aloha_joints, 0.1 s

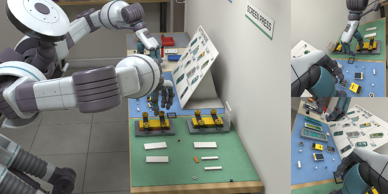R joints -25 139 64 124 83 -37 33, 628 22 63, 2 4 -100, 55 83 5, 41, tips 27 22 155, 34 83 155, 9 83 154. L joints 134 77 -75 131 97 -70 16, 569 240 163, -1 0 -100, -74 67 1, 30, tips 22 -33 153, 34 -83 155, 9 -83 154. Torso joints 276. Camera 593 -1417 838, -2 89 -45, 100 1 -2
[2.343, 1.338, -1.317, 2.290, 1.698, -1.222, 0.271, 0.25, 0.022, -0.033, 0.153, 0.034, -0.083, 0.155, 0.009, -0.083, 0.154, -0.436, 2.432, 1.111, 2.170, 1.452, -0.644, 0.577, 0.35, 0.027, 0.022, 0.155, 0.034, 0.083, 0.155, 0.009, 0.083, 0.154, 0.276]

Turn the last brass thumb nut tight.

[2.343, 1.336, -1.318, 2.288, 1.697, -1.221, 0.271, 0.25, 0.022, -0.033, 0.153, 0.034, -0.084, 0.154, 0.009, -0.083, 0.155, -0.444, 2.446, 1.112, 2.136, 1.471, -0.635, 0.549, 0.23, 0.024, 0.037, 0.153, 0.034, 0.083, 0.155, 0.009, 0.084, 0.154, 0.276]
